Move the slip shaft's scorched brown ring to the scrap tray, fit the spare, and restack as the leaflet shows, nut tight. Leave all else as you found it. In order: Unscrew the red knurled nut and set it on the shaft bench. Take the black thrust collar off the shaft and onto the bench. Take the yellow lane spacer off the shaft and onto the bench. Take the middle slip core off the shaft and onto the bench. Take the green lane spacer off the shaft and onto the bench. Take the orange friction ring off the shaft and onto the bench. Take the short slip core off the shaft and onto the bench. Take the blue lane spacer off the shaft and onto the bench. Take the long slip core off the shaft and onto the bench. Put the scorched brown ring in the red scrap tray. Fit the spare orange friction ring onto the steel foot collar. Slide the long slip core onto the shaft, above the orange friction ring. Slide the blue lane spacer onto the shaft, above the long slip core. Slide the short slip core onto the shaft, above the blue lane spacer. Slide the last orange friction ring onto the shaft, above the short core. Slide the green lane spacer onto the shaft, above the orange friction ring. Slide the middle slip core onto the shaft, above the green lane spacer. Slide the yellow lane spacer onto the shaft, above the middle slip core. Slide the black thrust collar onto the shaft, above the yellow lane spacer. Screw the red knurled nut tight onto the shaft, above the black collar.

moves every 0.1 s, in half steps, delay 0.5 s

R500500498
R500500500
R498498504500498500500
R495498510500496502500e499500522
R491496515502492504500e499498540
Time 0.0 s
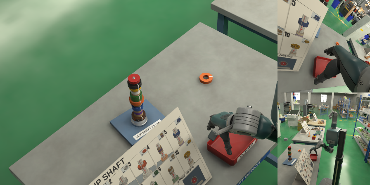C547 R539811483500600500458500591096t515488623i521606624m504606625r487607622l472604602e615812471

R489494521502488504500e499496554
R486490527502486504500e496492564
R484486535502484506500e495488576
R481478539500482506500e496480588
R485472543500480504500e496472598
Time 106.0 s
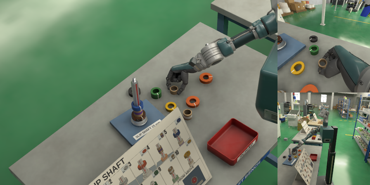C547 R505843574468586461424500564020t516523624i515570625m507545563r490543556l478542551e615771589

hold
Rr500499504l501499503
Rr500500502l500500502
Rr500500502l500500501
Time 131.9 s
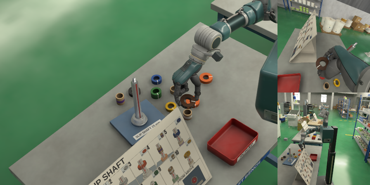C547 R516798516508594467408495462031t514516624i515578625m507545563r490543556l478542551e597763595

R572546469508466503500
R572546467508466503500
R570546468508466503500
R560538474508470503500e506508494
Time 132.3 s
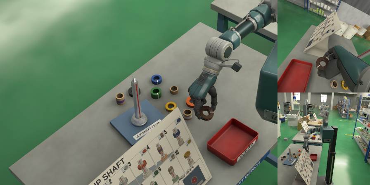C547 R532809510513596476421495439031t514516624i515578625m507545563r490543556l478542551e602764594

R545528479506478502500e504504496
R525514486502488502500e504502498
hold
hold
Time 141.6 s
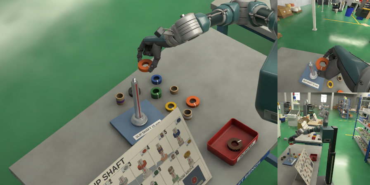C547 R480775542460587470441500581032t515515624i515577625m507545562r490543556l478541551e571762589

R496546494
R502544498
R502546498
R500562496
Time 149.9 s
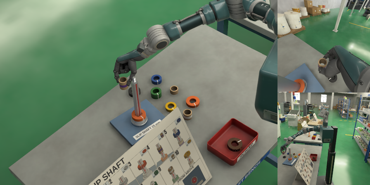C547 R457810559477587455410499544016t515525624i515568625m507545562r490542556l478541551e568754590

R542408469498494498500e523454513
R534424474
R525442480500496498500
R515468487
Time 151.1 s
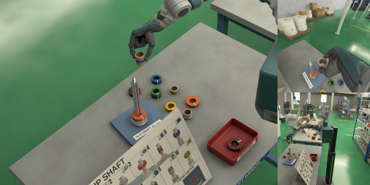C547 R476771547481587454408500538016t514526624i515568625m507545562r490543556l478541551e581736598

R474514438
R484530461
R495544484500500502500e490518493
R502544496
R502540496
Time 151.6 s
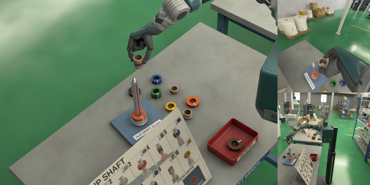C547 R473771542481587454408500538016t514526624i515568625m507545562r490543556l478541551e576736597

R500550496
R500570496
R502586496t502516496
R502592496e505546490
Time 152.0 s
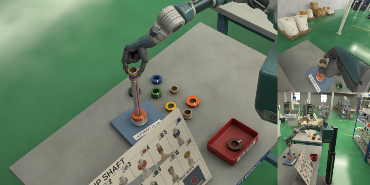C547 R469777533481587454408500538016t514526624i515568625m507545562r490543556l478541551e569740594

R504594496e503544488
R504596496e503546486
R504594496e501548484
R502590496t501512497i501487497e501546482
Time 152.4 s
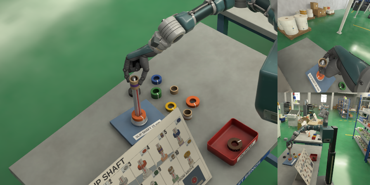C547 R469786533481587454408500538016t514526624i515568625m507545562r490543556l478541551e570746593

R502568496t500504499i500495499e501534486
R502544496t500499500i501500500
R502520496t500498500i501501500
R502506496t500498500i500501500
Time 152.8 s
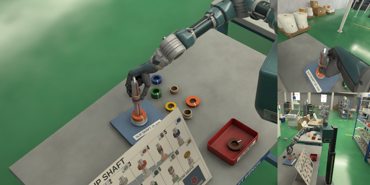C547 R469808534481587454408500538016t515526624i515568625m507545562r490543556l478541551e571755591

Rt500497500i500501500
Rt500494500i500504500m500499502r500499501l500499501
Rt500493500i500507499m500499506r500499502l500499504
Rt501494500r500498506l500499503
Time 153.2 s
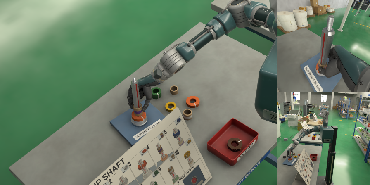C547 R469823533481587454407500538017t514525624i515570625m507545562r490543556l478541551e571763588

Ri500502500m500500506r500499504l501499506
R502498500m499500506
R509492521r500498503l501499504
R521488547t500498500i500501500m500500503r500498503
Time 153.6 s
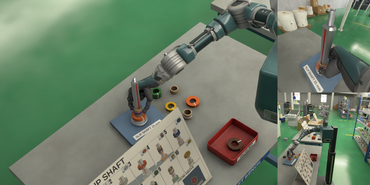C547 R469824533481587454408500538021t514523624i515572626m507545562r490543556l478541551e571763588

R529490574500504500500t500495500i500505500r500499503l500500501
R536498590500512500500
R536508598500518500500r500501501e555478524
R534518598500520500500r500501501e551486517
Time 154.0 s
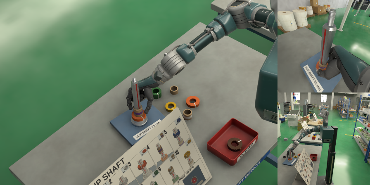C547 R470824533481587454408500538030t515516624i515578625m506544571r490541561l479539558e571763588

R532522598500522500500r500501501e547494511
R532524598500522500500
R532522598500522500500
R532522596500522500500
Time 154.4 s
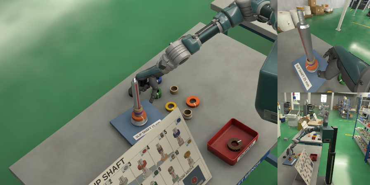C547 R475822548479587455409500542036t515512624i515582625m506544574r490539565l479539560e580759593

R529520582502520500500
R522516564502516500500
R514510537500510500500
hold
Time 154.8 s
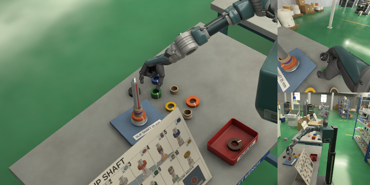C547 R481827570472586458417500555037t515511624i515583625m506544574r490540566l479539560e591757596

hold
hold
R502520496
R502542496
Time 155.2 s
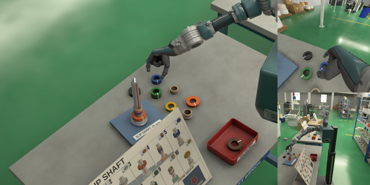C547 R487831588466587463425500566038t515511624i515583625m506544574r490540566l479539560e597757597

R500548496e485522491
R498540498t500503500i500497500e484516493
R500524498t500509500i500491500
R502510496t500512500i500488500
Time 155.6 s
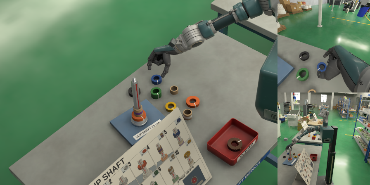C547 R487832590466586463426500568038t515511624i515583625m506544574r490540566l479539560e598757597

R502500498t500507500i500493500
hold
Rt500509499i501490498m500500497r500500497l500500498
Rt501515497i502484496l501500497
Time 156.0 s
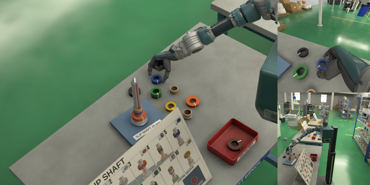C547 R487840590466586463426500568037t515511624i515582625m506544574r490540566l479539560e595762595

Rt501515497m500500497r500500497
Rt501518496i502483496m500500497r500500497l501501497
Rm500500497
Rm500500497r500500497l500500498
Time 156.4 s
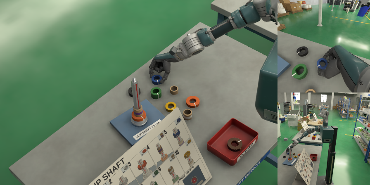C547 R487842590466586463426500568025t515519624i515574626m507544574r490540566l479539560e595762594

Rm500500497r500500497l500500498
hold
Rm500500497r499501498l500501498
hold
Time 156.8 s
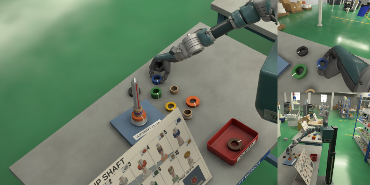C547 R487842590466586463426500568023t515520624i515572625m507544570r490540562l479540556e595762594

hold
R500486496m500501498r500501499l500501499
R500470496
R497438490502498500500
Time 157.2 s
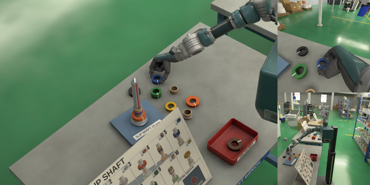C547 R487842590466586463426500568023t515520624i515572625m507544565r490540558l479540553e595762594

R493412478500494500500r500501499l500500499
R488402461500488500500
R482404443500482500500
R476406432500478500500e481454511
R474410428500476498500e473456508
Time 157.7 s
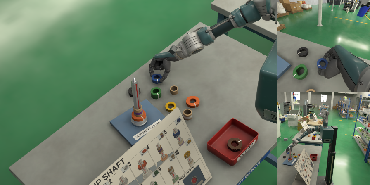C547 R487840590466586463427500568024t515520624i515572625m507545563r490541557l478541552e596761595

R474410428500476500500e472458506
R476410428500476500500
R476408430500478500500
R474410428500478500500
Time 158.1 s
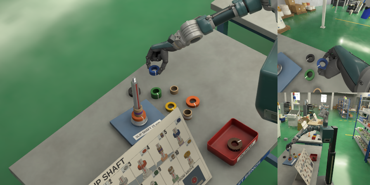C547 R485820583468586461422499562024t515520624i515572625m507545562r490542556l478542551e597752598

R474410428500476500500
R476412430500478500500
R480426441500482500500e460470493
R485442453500486500500e468472494
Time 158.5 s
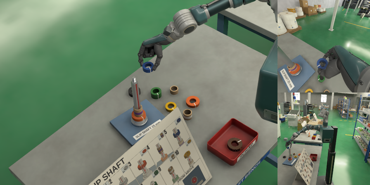C547 R480801568476587456412499548024t515520624i515572625m507545562r490542556l478542551e591743600

R494468474500492498500
R499488490498496500500
hold
hold
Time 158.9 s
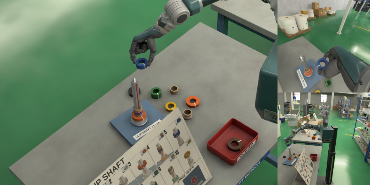C547 R475782553483587453406499533024t515520624i515572625m507545562r490542556l478542551e583737599

hold
hold
R500500496
hold
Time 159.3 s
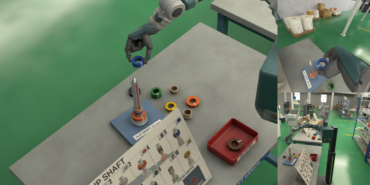C547 R473775547487587452403500526024t515520624i515572625m507545562r490542556l478542551e579733598

hold
R500500496
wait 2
R492498469
R484498443
R480504429
R484514437
R490530461502500500500
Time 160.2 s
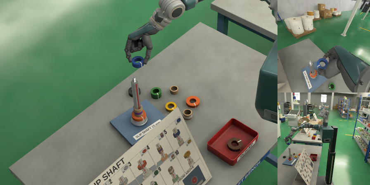C547 R473775547487586451403500526024t515520624i515572625m507545562r490542556l478542551e579733598

R497544484
R502544496e498516498
R502540496
R500552496
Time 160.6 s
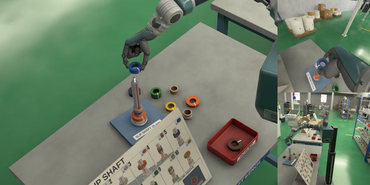C547 R470775538487586451403500526024t515520624i515572625m507545562r490542556l478542551e573734596

R500570496
R502584496
R502592496e499546490
R502594496e497544488
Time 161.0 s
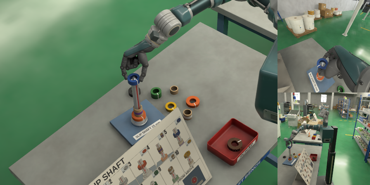C547 R469783533487587452403500526024t515520624i515572625m507545562r490542556l478542551e569738594

R500586496t500513498i502488498r500501500e495544486
R502566496t500505499i501496499r500501500e497536488
R502544498t501500500i500501500r500499500
R502520498t501499500r500499500
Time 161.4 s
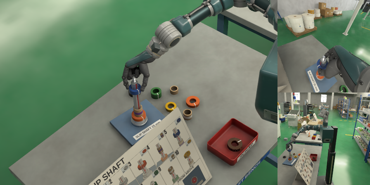C547 R469797533487587452403500526024t515520624i515572625m507545562r490542556l478542551e569745593

Rt501498500i500501500
Rt500497500i500502500
R500500496t500494500i500505500m500499502r500500501l500499501
Rt500493500i500507500m500499506r500499502
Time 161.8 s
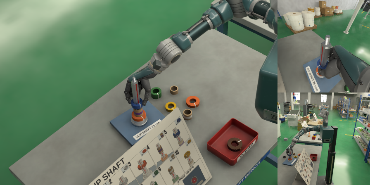C547 R469815533487587452403500526024t514520624i515573625m507545562r490543556l478542551e568753591

Rr500499506l501498505
Rm500500506r500499504l501499504
R502498502m500500506l501498504
R508492525r500500502l500500504
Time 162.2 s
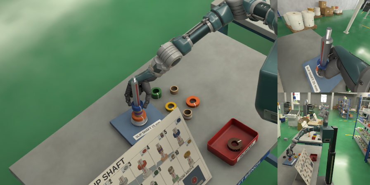C547 R469818533487587452403500526027t515518624i515575625m507545562r490542556l478542551e568755590

R519488551500502500500t500504500i500497500m500500503r500499505l500500504
R536492570500506500500t500504500
R551504577500512500500t500509500i501492500m500500499r500500501l501500500
R566520572500520500500t500502500i500498500m499500500r500500501l501500500e579502521
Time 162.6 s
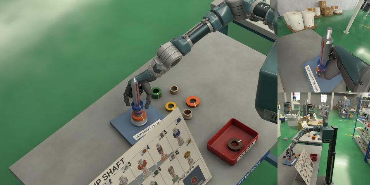C547 R469818533487587452403500526037t515511624i515582625m507544568r490541560l478540554e568755590

R574530565500528500500t500505500i500494500r500501500e587512516
R577536557500530500500t500498500i500501500m500500501r500500501
R577538557500528500500
R577538557500528500500
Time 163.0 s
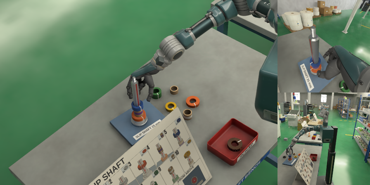C547 R472816543486587452404500528034t515513624i515580625m507544574r490540565l478539559e575752594

R575536557500528500500
R563530546500524500500
R548524533500518500500
R525512516500510500500
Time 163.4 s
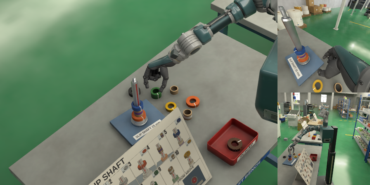C547 R485821557479587455409500542026t515518624i515575625m506544574r491540566l479539559e593754597

R508504504
hold
hold
R502522496
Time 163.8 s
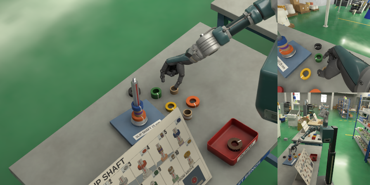C547 R502829571469587461421500561030t515516624i515577625m506544574r491540566l479539559e610757596

R502546496
R500552498e486524493
R500544500t500503500i500498500
R500526498t500509500i500492500
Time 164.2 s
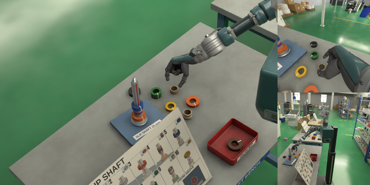C547 R505831574467586462424500565030t515515624i515577625m506544574r491540566l479539559e613757596

R502510496t500512500i500489500
Rt500511500i500489500
R500500498t500503499i500497499
Rt500508498i501491498m500500497r499500498l500500498
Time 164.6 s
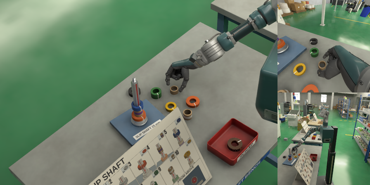C547 R505839573468586462424500565030t515515624i515577625m506544574r491540566l479539559e611761595

Rt501515496i502485496r500500497
Rm500500497r500500497l501500497
Rt501518496i502484496m500500497r500500497
Rm500500497r500500497l501500497
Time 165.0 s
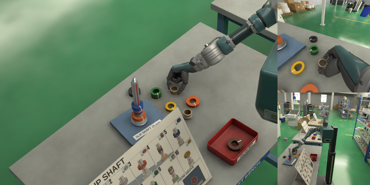C547 R505842573467586462424500565017t515524625i515569626m506544574r491540566l479539559e610763594

Rm500500497r500500497
Ri502483495m500500497r500500497l500500498
Rm500500497r500501497l500500498
hold
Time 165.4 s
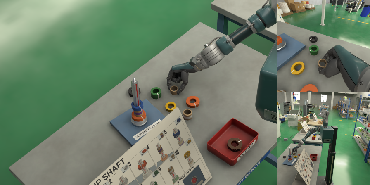C547 R505843574467586462424500565016t515525624i515568625m506544571r490540563l479539557e610763594

Rm500500497l500501498
Rr499501499
hold
hold
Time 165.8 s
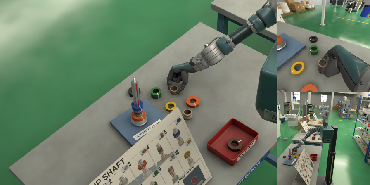C547 R505842574467586462424500565015t515526624i515568625m507544567r491540559l479539554e610763594

R502500498m500501499r500501499l500501499
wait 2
Rr500502499l500501500
hold
R500492498
R500480498
R496456496
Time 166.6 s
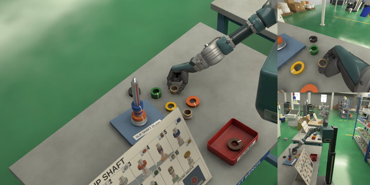C547 R505842574467586462424500565016t515526624i515568625m507545562r490542556l478541551e610763594

R493428490
R481408483500496500500
R468402470500488498500
R456404461500484498500
R451406455500484500500e457466511
R449408455500486500500e453470509
